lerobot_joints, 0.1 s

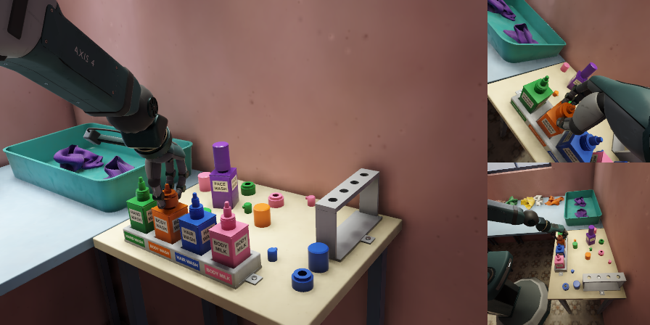R joints -25 6 118 18 11, 509 230 914, -3 11 -99, 96 28 0, 27, tips 14 25 124, 25 67 125, 5 69 125. Torso joints 469. Base. Camera 7 -395 1269, 71 61 -35, 63 -78 -7
{"j1.pos": -24.8, "j2.pos": 5.6, "j3.pos": 118.4, "j4.pos": 18.3, "j5.pos": 10.6, "grip.pos": 28, "thumb_x.pos": 14.1, "thumb_y.pos": 25.4, "thumb_z.pos": 123.9, "index_x.pos": 25.0, "index_y.pos": 66.6, "index_z.pos": 125.2, "middle_x.pos": 5.4, "middle_y.pos": 68.7, "middle_z.pos": 124.7, "t1.pos": 469.4, "forward.pos": 0.0, "left.pos": 0.0, "turn_left.pos": 0.0}

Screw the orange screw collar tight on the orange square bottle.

{"j1.pos": -24.3, "j2.pos": 5.0, "j3.pos": 120.3, "j4.pos": 15.9, "j5.pos": 20.9, "grip.pos": 13, "thumb_x.pos": 20.6, "thumb_y.pos": 66.4, "thumb_z.pos": 105.0, "index_x.pos": 21.5, "index_y.pos": 46.3, "index_z.pos": 117.4, "middle_x.pos": 5.1, "middle_y.pos": 47.8, "middle_z.pos": 116.8, "t1.pos": 469.3, "forward.pos": 0.1, "left.pos": 0.0, "turn_left.pos": 0.0}
